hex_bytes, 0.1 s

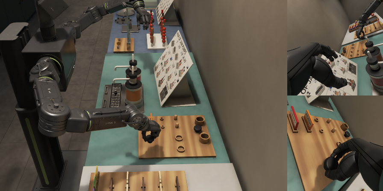R 23 875 903, 0 100 0, 82 0 57, 30, tips 13 15 105, 20 58 105, 5 58 106, -8 34 48, -18 34 43. L -13 622 1513, 0 92 -39, -51 33 79, 54, tips 13 -6 105, 20 -73 105, 6 -73 105, -8 -34 55, -18 -33 50. Base. Camera 957, 0 58 81, 100 1 0

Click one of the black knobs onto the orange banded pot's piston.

8F185C761800800800CF1800800800800800800800800800800800800800800800800800800800800800534800800800800800800800800800800800800800800800800800800
